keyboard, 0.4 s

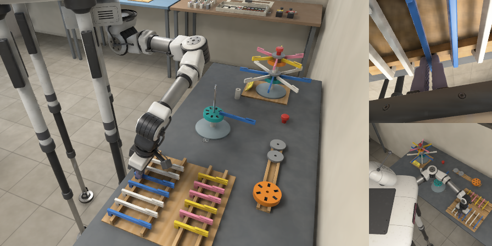R -153 696 628, -24 97 10, -39 0 -92, 7. Base. Camera 1538, 0 61 79, 100 1 0

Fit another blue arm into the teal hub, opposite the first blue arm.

> d2 r22 w4 e3 x7
